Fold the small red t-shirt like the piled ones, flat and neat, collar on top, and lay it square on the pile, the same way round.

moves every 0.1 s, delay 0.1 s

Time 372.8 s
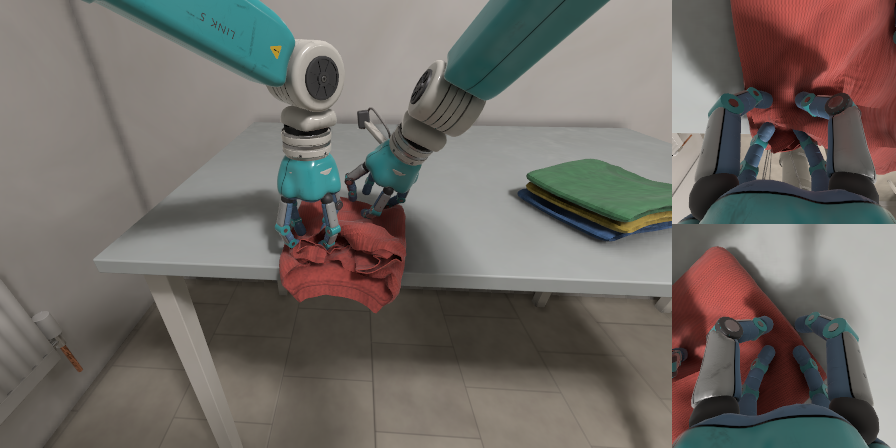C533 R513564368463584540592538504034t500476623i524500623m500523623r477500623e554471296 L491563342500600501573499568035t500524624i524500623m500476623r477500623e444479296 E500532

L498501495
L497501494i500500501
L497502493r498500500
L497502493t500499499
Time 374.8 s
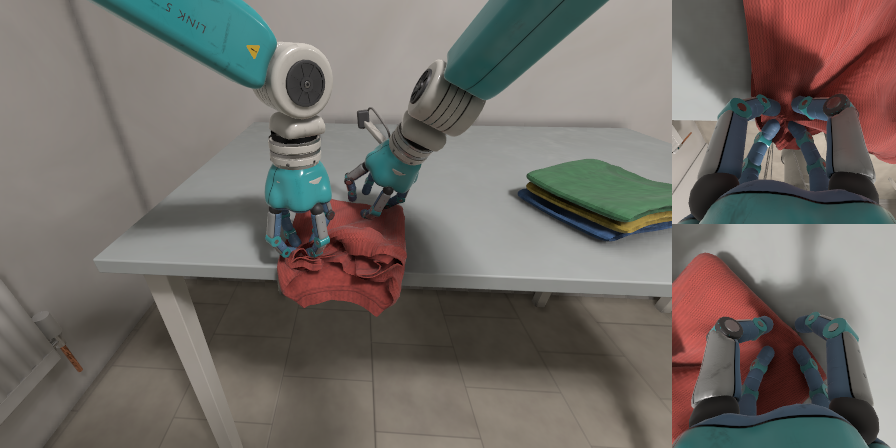C533 R513564368463584540592539504034t500476623i524500623m500524623r476500623e554471296 L488564337500600500573499568023t500520622i515500621m500484621r484500621e439475297 E500532

L499500496t500547502i553500502m500449502r448500502
Rm500504500r499500500 Lt500547496i549500495m500452495r449500496
L500503497t500537491i527500494m500473494r460500489
L501502497t500524490i511500496m500490496r486500495
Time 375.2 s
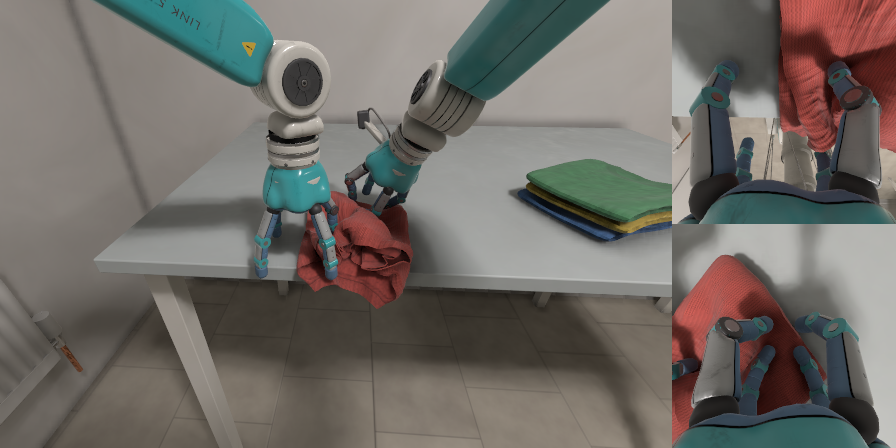C533 R513564368463584540592538504034t500476623i524500623m500524623r477500623e554471296 L488564336501600500573499568122t500568625i568500625m500432625r433500625e438474297 E500532

L501500497t500513493i502500499m500498499r499500499
Rm500504502 L500499497t500505496r504500502
Rm500503502 Lt500499500r503500502
Rr497500500 L500498498t500496502r502500501
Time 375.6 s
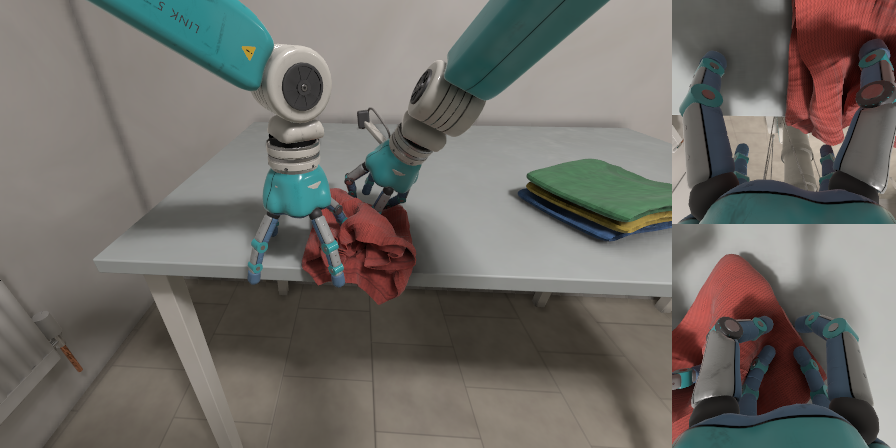C533 R513564368463584540592538504035t500476623i524500623m500524622r477500623e554471296 L488564334500600500573500568126t500584617i573500623m500427623r425500622e438474297 E500532

L500498497t500494503
Rr497500501 L500497497t500493504
L500492498t500493504
L499486498t500494504
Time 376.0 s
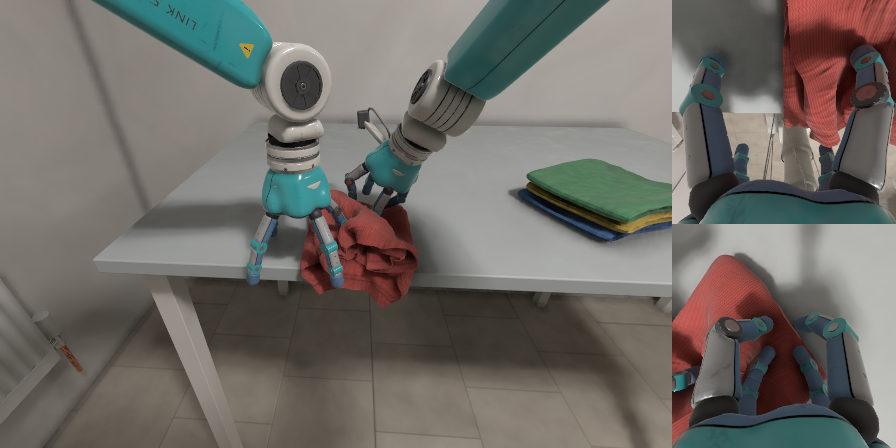C533 R513564368463584540592538504034t500476623i524500623m500524623r476500623e554471296 L488564333500600500573500568126t500578620i573500623m500427623r427500623e437473297 E500532

L499481498t500496503
L499478498500501500500t500493501i495500500m500505500r504500500
L499480499502505500500t500487500i487500500m500513500r512500500
Rm500504502 L498483501504509499500i488500500m500512500r512500500
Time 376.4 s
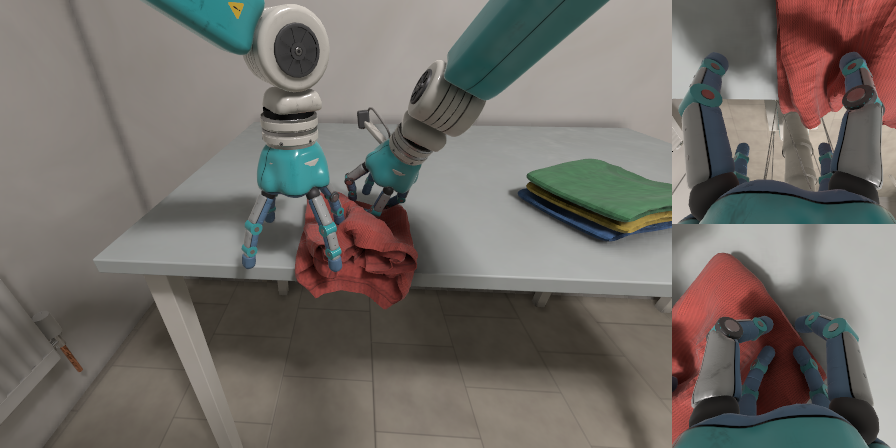C533 R513564368463584540592538504034t500476623i524500623m500524623r476500623e554471296 L487556333500600501574499567126t500569624i569500623m500430623r430500623e435468297 E500532

L497485503504510499500t500491500i489500500m500511500r511500500
L495486505504510499500t500494500i488500500m500511500r511500500
L494487507505511499500t500495500i488500500m500512500r511500500
L493487508505511499500t500495500i488500500m500511500r511500500
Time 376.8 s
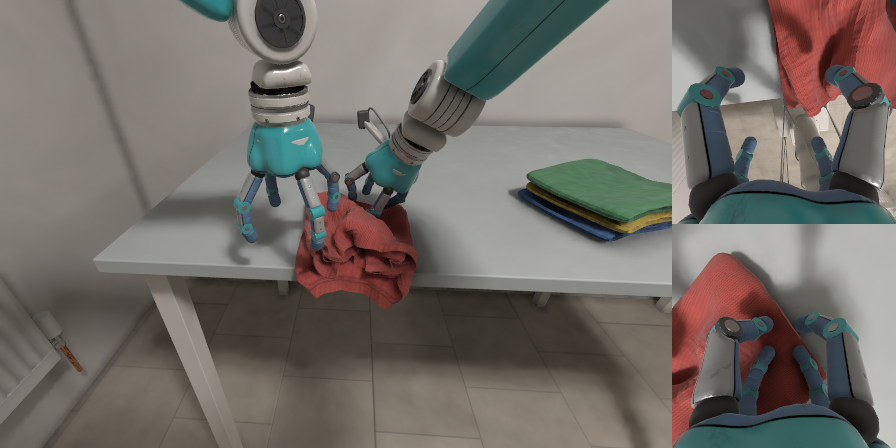C533 R513564368463584540592538504034t500476623i524500623m500524623r476500623e554471296 L486550335502600507583494555098t500557624i554500623m500446623r446500624e432462297 E500532

L492488510504511499500t500494500i488500500m500511500r511500500
Rm500504501 L492490511504511499500t500492500i488500500m500512500r511500500
Rr497500502 L491491513504510499500t500491500i488500500m500512500r512500500
L491492513504509499500t500491500i488500500m500512500r512500500
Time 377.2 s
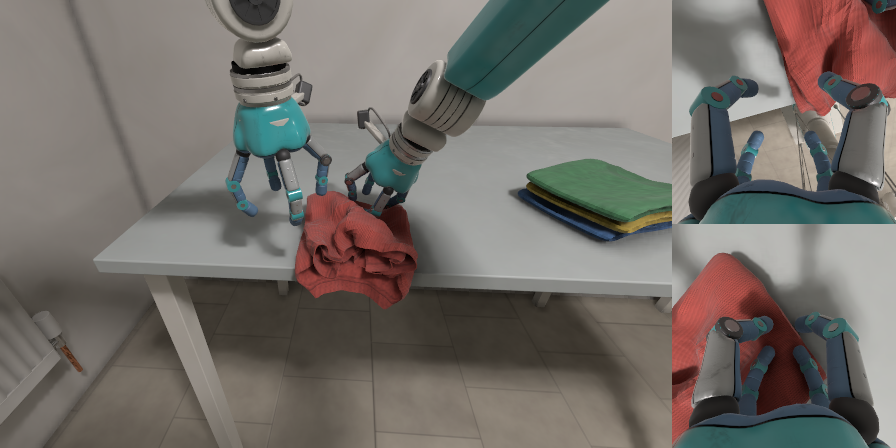C533 R513564368463584540592538504034t500476623i524500623m500524623r476500623e554471296 L483546339505599512590490542080t500550624i541500623m500457623r457500624e427459297 E500532

L493495509503506499500t500492500i488500500m500512500r512500500
Rr497500501 Lt500489500i487500500m500513500r513500500
Lt500488500i487500500m500513500r513500500
Lt500487500i492500500m500512500r512500500
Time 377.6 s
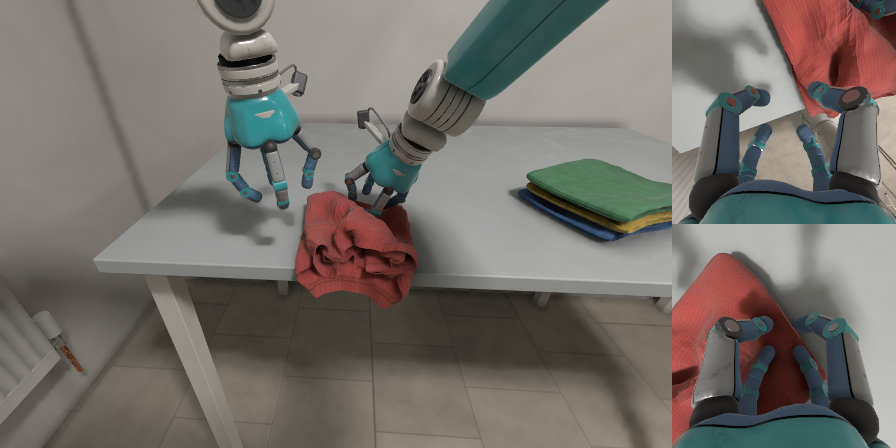C533 R513564368463584540592538504034t500476623i524500623m500524623r477500624e554471296 L480544343508598516594487533050t500537624i525500624m500473624r473500624e424459297 E500532

Lt500487499i494500499m500506499r507500499
Lt500487499i496500499m500504499r505500499
Lt500497499i493500498m500507498r507500498
Lt500491496i482500492m500518492r518500492
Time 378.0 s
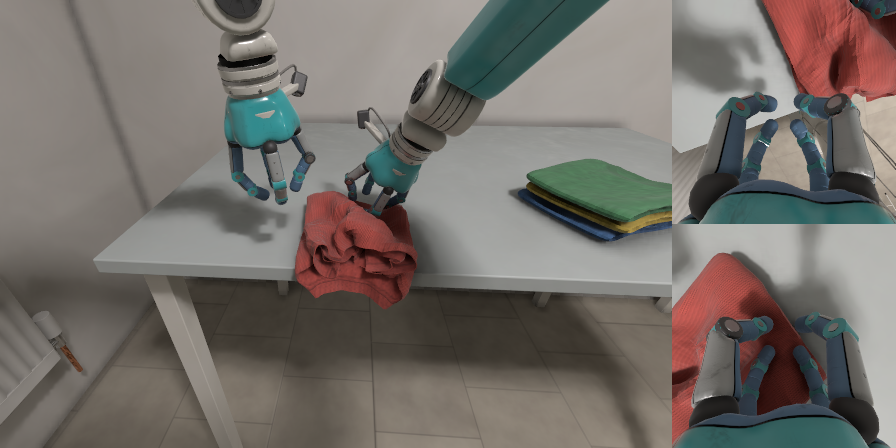C533 R513564368463584540592538504034t500476623i524500623m500524623r477500624e554471296 L480544343508598516594488533025t500521623i518500623m500482623r482500623e424459297 E500532

Rr496500500 Lt500499500i500500501m500500501r500500501
Lt500498501i505500502m500495502r495500502
Lt500500502
Lt500496499i494500497m500506497r506500497
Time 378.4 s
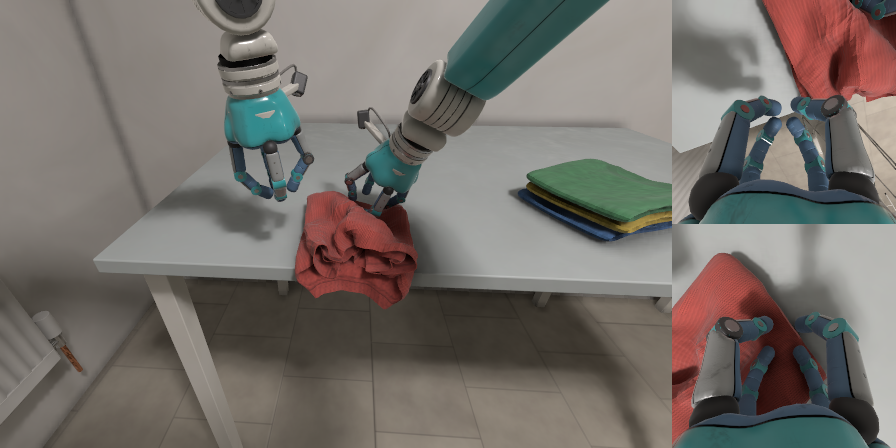C533 R513564368463584540592538504034t500476623i524500623m500524623r476500623e554471296 L480544343508598516594488533019t500518623i514500622m500486622r486500623e424459297 E500532

Lt500489494i482500490m500518490r518500490
Rm500505501 Lt500500501i502500501m500497501r498500501
hold
Rr497500502
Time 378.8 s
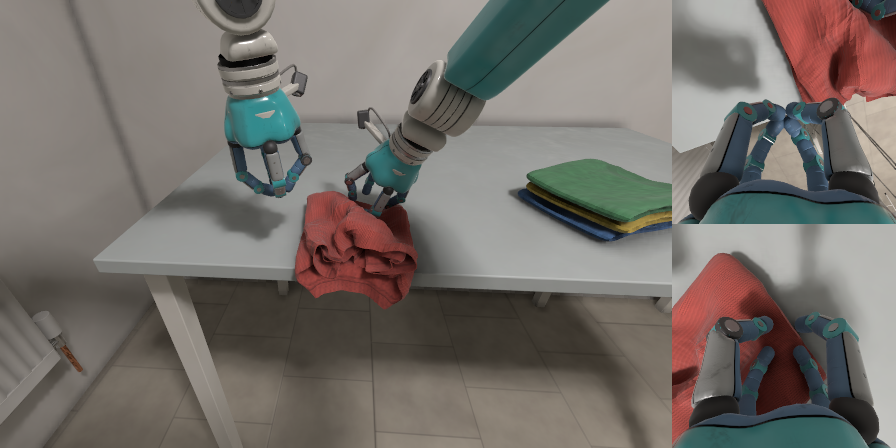C533 R513564368463584540592538504034t500476623i524500623m500524623r476500623e554471296 L480544343508598516594488533011t500513621i510500620m500490620r490500620e424459297 E500532

Li505500502
hold
hold
Lr499500500
Rm500504501
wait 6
Rm500504502
hold
R500500499t500497500i503500500m500507502r493500501 Lt500503500i503500500m500497500r497500500
R501491499t500495500i505500500m500510501r490500500 L500498496503497499500t500511500i512500500m500489500r489500500
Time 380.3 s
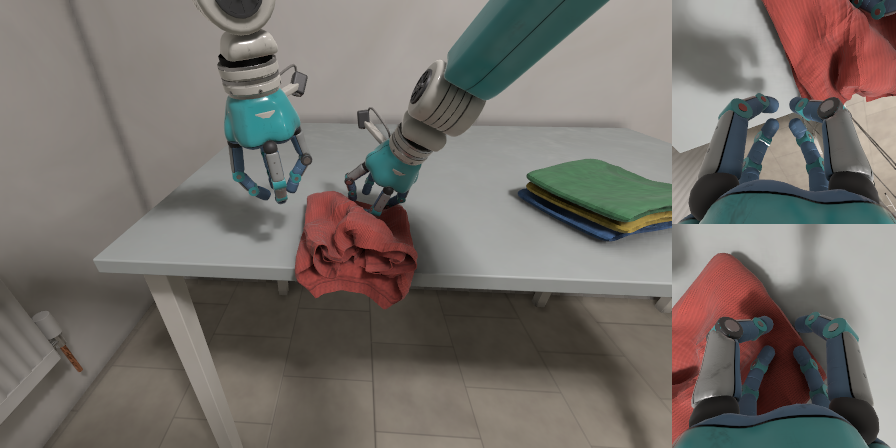C533 R513564368463584540592538504034t500476623i524500623m500524623r476500623e554471296 L480544343508598516594488533020t500517623i517500623m500483623r483500623e424459297 E500532

R503479498m500511501r490500500 L500497493506494498500t500511500m500489500r489500500
R504472497r492500500 L501496491507493497500r491500500e499484497
R504472496m500500499r501500500 L501497490507493497500
R504476496m500496499r504500500 L501498490507492497500
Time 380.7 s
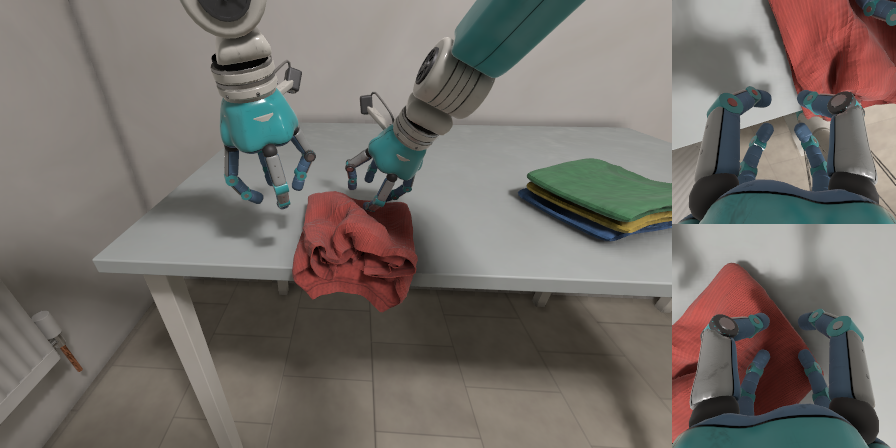C533 R514557367463584540592539504048t500471623i528500623m500533624r467500623e555463296 L480544341509597523591483538041t500528624i527500623m500473623r473500623e423455296 E500532

R504480495500501500500 L501499490507492497500
R504483493502504501500 L501498490508494498500
R506486490503508502500m500498500 L502499488509495498500
R508487485504511502500 L503499487509496498500
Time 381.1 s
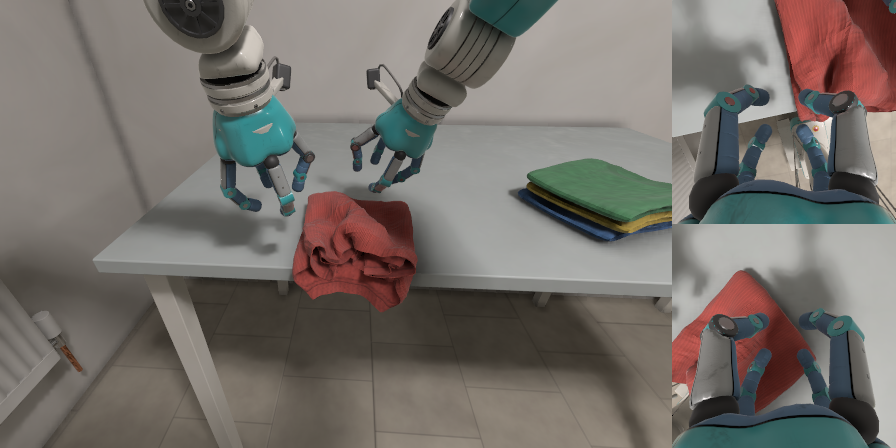C533 R516548365463583542592539503045t500471623i529500623m500530623r471500623e557454295 L481544337509593535586475545043t500529624i528500623m500472623r471500623e424449294 E500532

R508488482504511502500 L503500487509496498500e506498500
R508489479504511502500e518483497 L503500487510496499500e506499500
R509491476504511503500e527488498 L504500486510496498500
R511493473504511502500e529494499 L505501487509496498500
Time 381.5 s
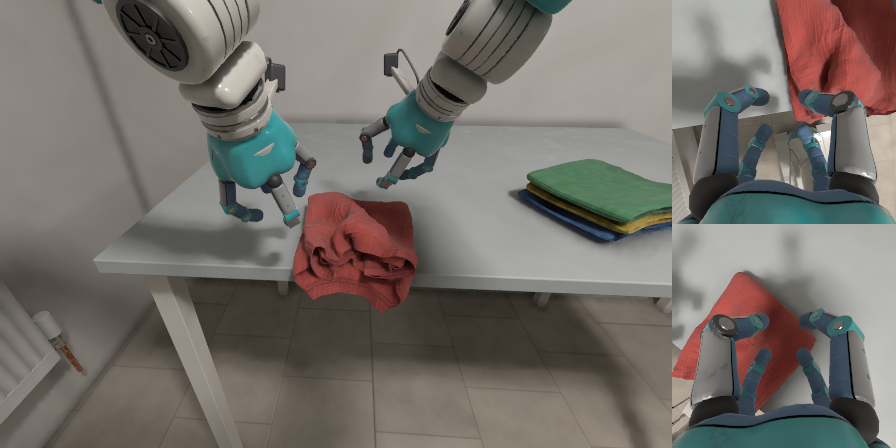C533 R519543358468579552590542490044t500471623i529500623m500529623r471500623e562445293 L482544332509587548582466546043t500529624i528500623m500472623r471500623e426448294 E500532

R508492472504511502500 L505501487509496498500
R507494472504511502500 L504501487510496498500
R506494473504510502500 L504501487510496498500
R504496474504510502500 L504501488510496498500
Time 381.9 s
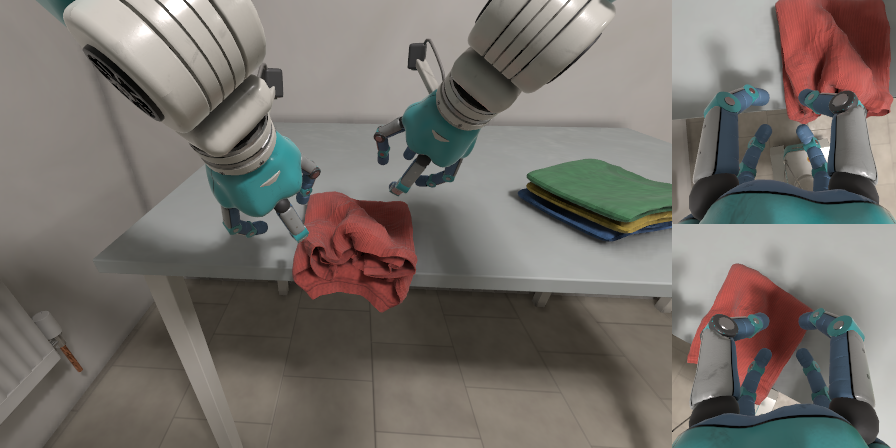C533 R523540347475575562586546478044t500471623i529500623m500529623r471500623e573442292 L484545327508579561578457545043t500529624i528500623m500472623r471500623e428452295 E500532

R502497476505511502500e501503501 L504502489509496499500
R501499477506510502500e496505502 L503502490508498499500
R500501478507508501500 L503502490508499499500
R499503478507507500500 L502502490508500499500e512510501
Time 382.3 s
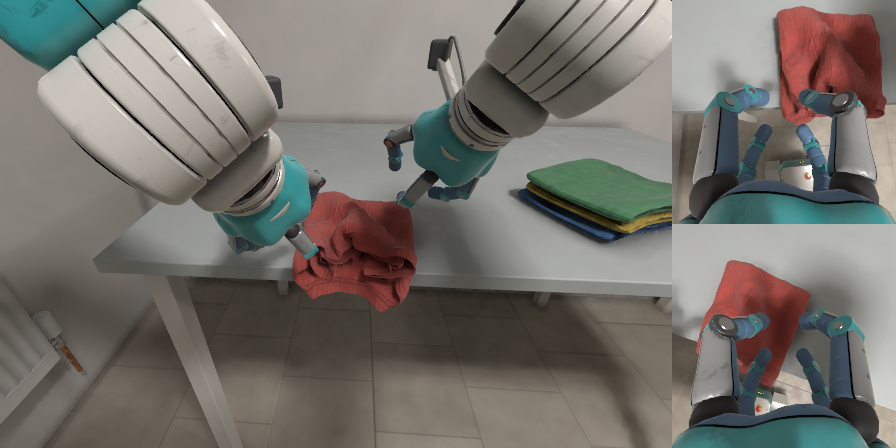C533 R524539336483569570580551469044t500471623i529500623m500529623r471500623e575443292 L485546323507570571575450543043t500529624i528500623m500472623r471500623e431457297 E500532

R499504478507507500500 L503503491507500499500
R499506478508508501500 L502504491507500500500
R499507479508508501500 L502504491507500500500
R498508479508507500500e480523505 L503504492508500499500
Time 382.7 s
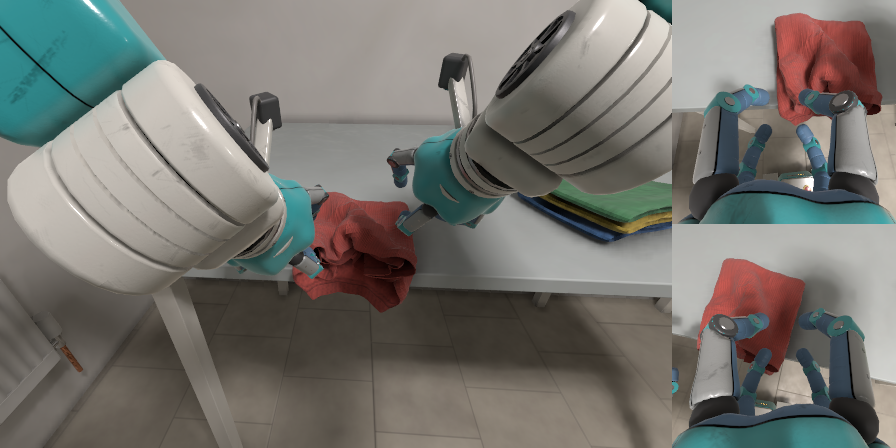C533 R524541329490563577577554466044t500471623i529500623m500529623r471500623e570450295 L486547320507562578574445538043t500529624i528500623m500472623r471500623e436463297 E500532

R498510479508507500500e477524504 L502504492508500499500
R498512479508508501500 L501505492507500499500
R498513479508508501500 L502505493507500499500
R498514479507507500500 L503505494507500500500
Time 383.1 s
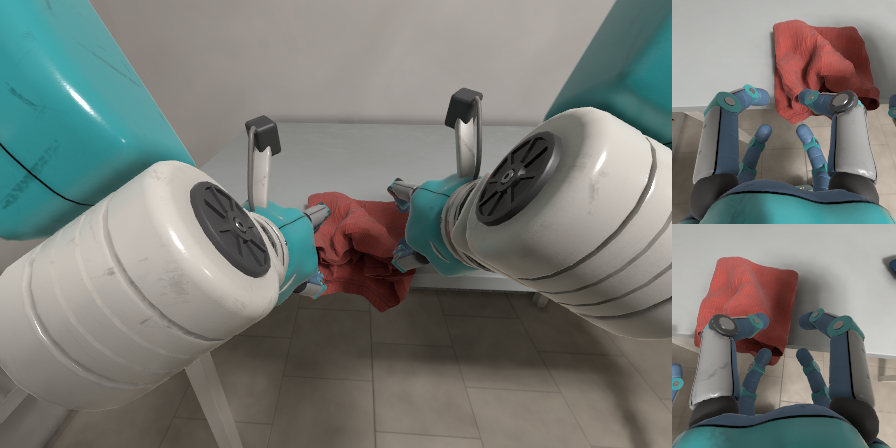C533 R523545320499553585572559464044t500471623i529500623m500529623r471500623e562461296 L487549317508553584574440531043t500529624i528500623m500472623r471500623e441469297 E500532

R498514481507507500500e475528497 L502505493507500500500
R498509487505505500500e479518496 L501503495505500499500
hold
hold
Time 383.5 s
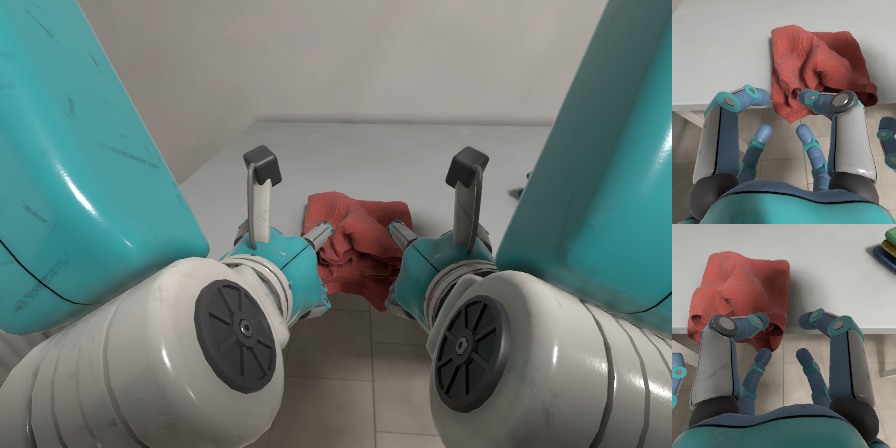C533 R523552312508544589568563463044t500471623i529500623m500529623r471500623e552473296 L488552314509544589573436524043t500529624i528500623m500472623r471500623e445475296 E500532

hold
R503501499t500497500i503500500m500503500r497500500
R505504498t500489500i512500500m500512500r489500500
R506505498t500481500i519500500m500520500r481500500
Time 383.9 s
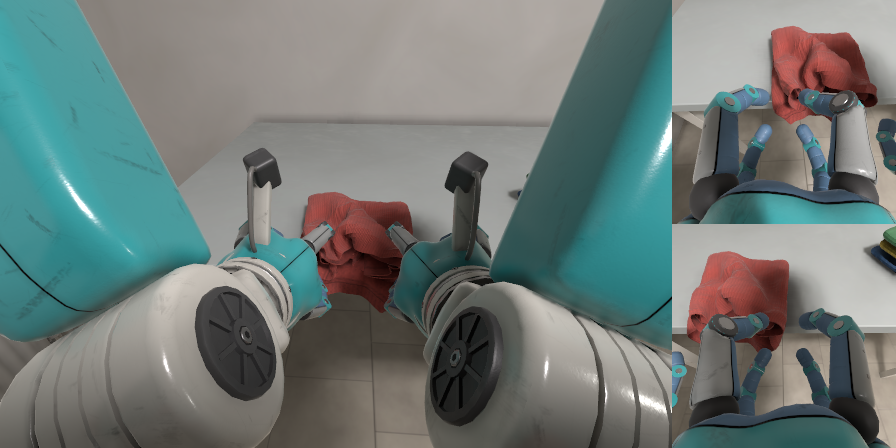C533 R523552311509544589568563462045t500470623i529500623m500529623r471500623e552474295 L488552314509544590573436524043t500529624i528500623m500472623r471500623e445475296 E500532

R505504498501500500500t500476500i525500500m500525500r475500500
R505504499t500473500i527500500m500527500r473500500
R505504499t500477500i526500499m500526499r473500499
R505504499t500485500i518500499m500518499
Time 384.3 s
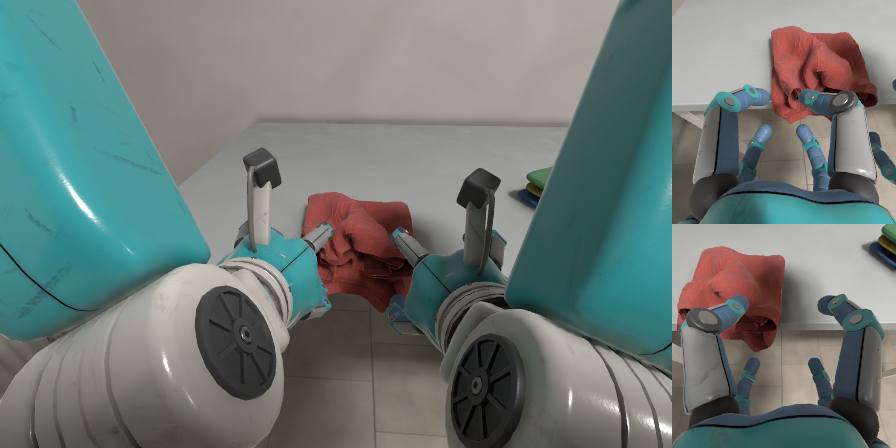C533 R525555311509543590568564463098t500444624i555500624m500555624r445500624e553476296 L488552314509544590573436524043t500529624i528500623m500472623r471500623e445475296 E500532

R504505498
R504505498t500497500
R504504499t500498499
R504504499501500500500
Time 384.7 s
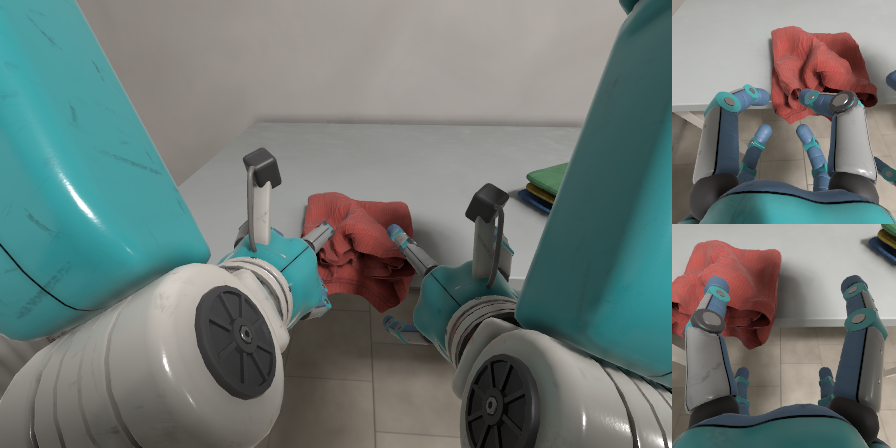C533 R527557310509543590568564463126t500428624i573500623m500573623r427500623e554478296 L488552314509544590573436524043t500529624i528500623m500472623r471500623e445475296 E500532

R504504499
R503504499
R503503499
R503504499
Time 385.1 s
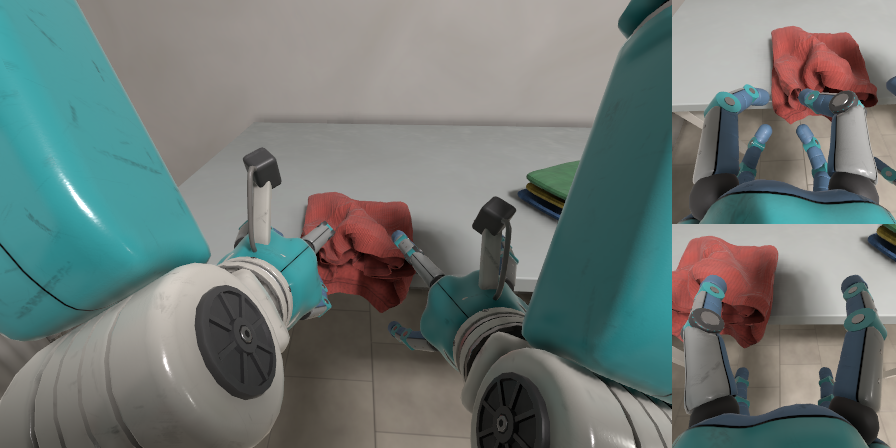C533 R529559310509543590568564463126t500427623i573500623m500573623r427500623e554480295 L488552314509544590573436524043t500529624i528500623m500472623r471500623e445475296 E500532

R503504499
R502504499
R502504499
R502504499
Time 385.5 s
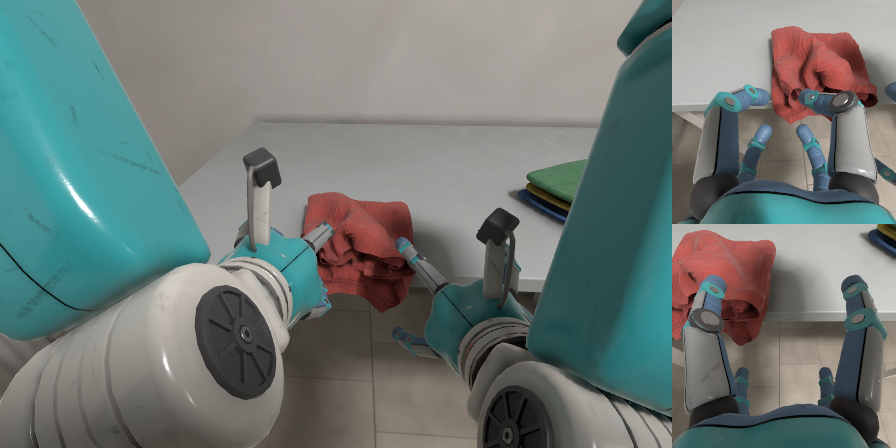C533 R530562310509543590568564463126t500427623i573500623m500573623r427500623e555482295 L488552314509544590573436524043t500529624i528500623m500472623r471500623e445475296 E500532

R501504499
R501504499
R501504500
R501504500
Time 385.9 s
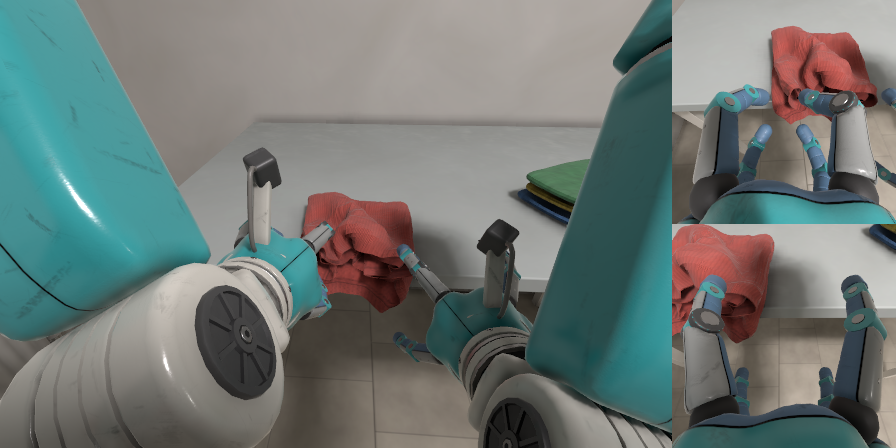C533 R531564310509542590568564463126t500427623i573500623m500573623r427500623e555484295 L488552314509544590573436524043t500529624i528500623m500472623r471500623e445475296 E500532

R502505500
R502505500
R501504501501499500500
R501503501
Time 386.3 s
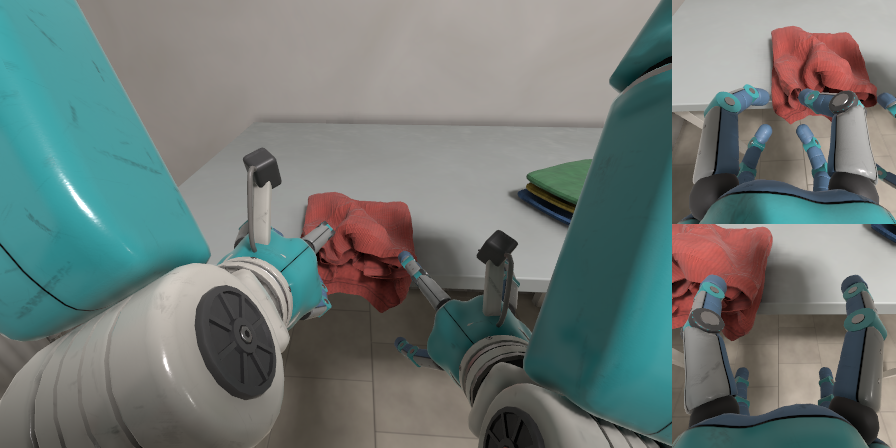C533 R532567311509543590568564463126t500427623i573500623m500573623r427500623e555486295 L488552314509544590573436524043t500529624i528500623m500472623r471500623e445475296 E500532

R501503501500500500500
R501503501
R501502502
R501501502
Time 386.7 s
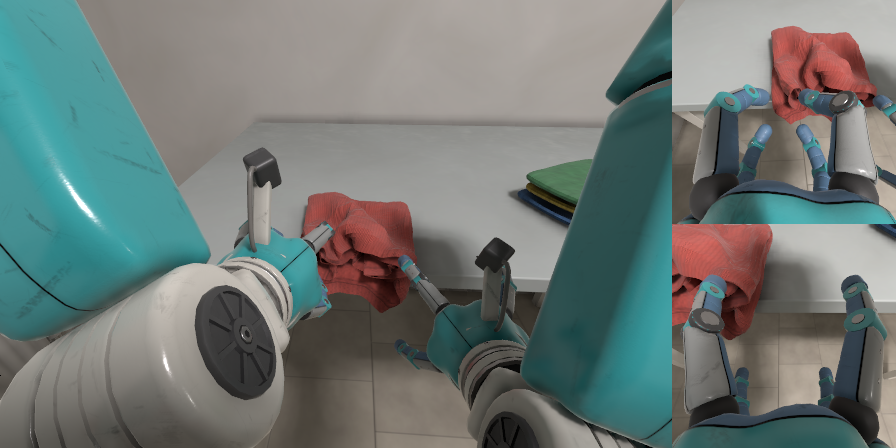C533 R532569311508542590568564464126t500427623i573500623m500573623r427500623e555487294 L488552314509544590573436524043t500529624i528500623m500472623r471500623e445475296 E500532

R500500502
R500499503
R500499504e497498500
R501498505
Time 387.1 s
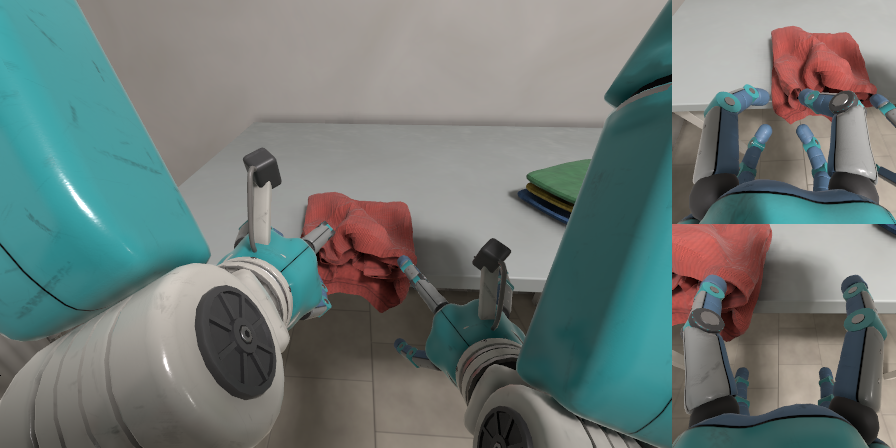C533 R532570313508542590568564464126t500427623i573500623m500573623r427500623e556488294 L488552314509544590573436524043t500529624i528500623m500472623r471500623e445475296 E500532

R501498506
R501499508
R501499510
R501498511
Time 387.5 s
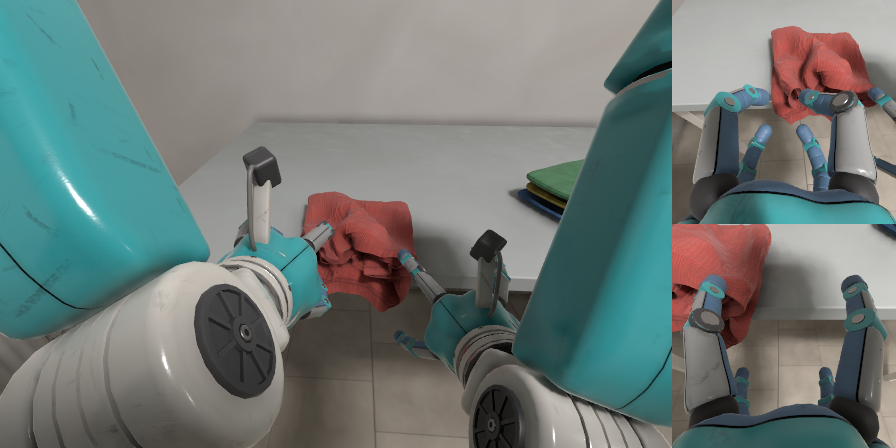C533 R533570316508542590568564464126t500427623i573500623m500573623r427500623e556486295 L488552314509544590573436524043t500529624i528500623m500472623r471500623e445475296 E500532

R501498512
R501498512
R501498513
R501499514
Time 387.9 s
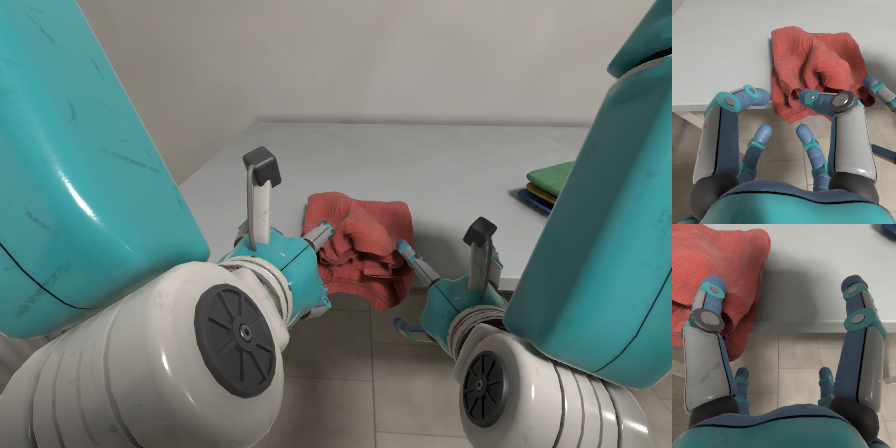C533 R533569321508542590568564464126t500427623i573500623m500573623r427500623e557484295 L488552314509544590573436524043t500529624i528500623m500472623r471500623e445475296 E500532

R501499513
R501499507
R500498502
hold
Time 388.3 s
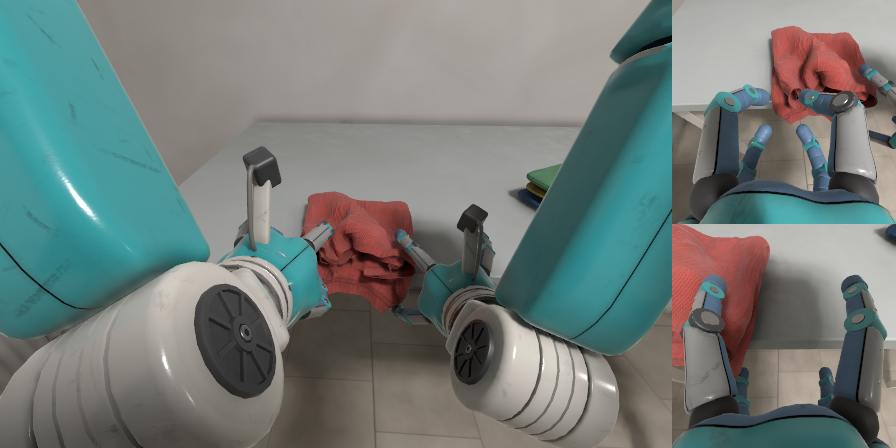C533 R533570326508542590568564464126t500427623i573500623m500573623r427500623e558483296 L488552314509544590573436524043t500529624i528500623m500472623r471500623e445475296 E500532

hold
R498499499t500503500i497500500m500497500r503500500
R496498499t500506502i491500503m500491503r509500503
R495498499t500503500i497500500m500497500r503500500
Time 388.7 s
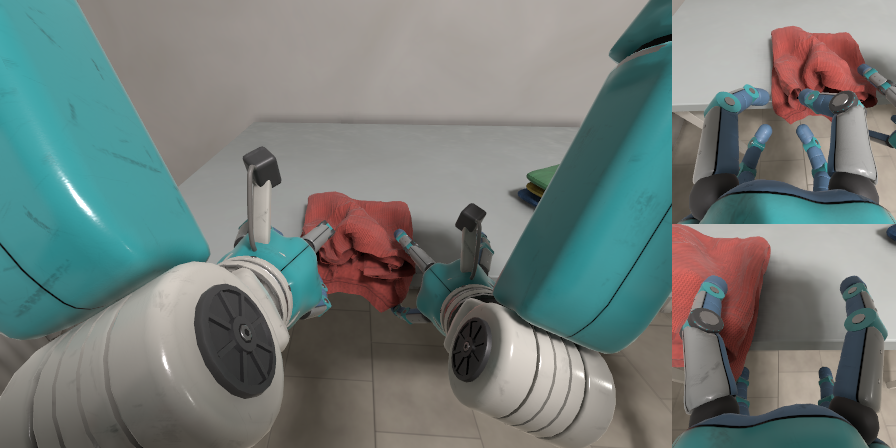C533 R533569326508542590568564464126t500429623i571500623m500571624r429500623e558483296 L488552314509544590573436524043t500529624i528500623m500472623r471500623e445475296 E500532

R496498499t500504501i494500502m500494502r506500502
R496498499499500500500t500514503i479500504m500480504r521500504
R496498499t500503500i498500499m500499499r502500499
R495498499t500500498m500504497
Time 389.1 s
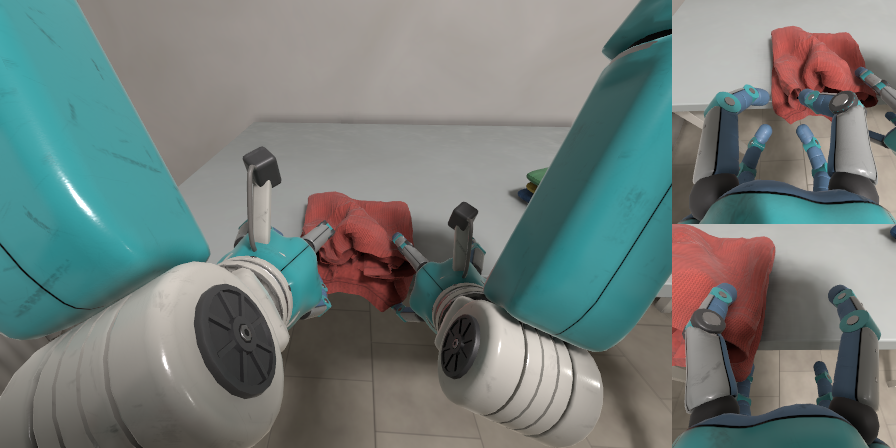C533 R531569326508543590568564464113t500436625i562500626m500562626r438500626e557483295 L488552314509544590573436524043t500529624i528500623m500472623r471500623e445475296 E500532

R495498499t500497497i507500496m500504496r493500496
R496498499t500501499i501500498m500502498r499500498
R497498499t500505500i498500499m500498499r502500499
R498498499t500506500i496500500m500496500r504500500
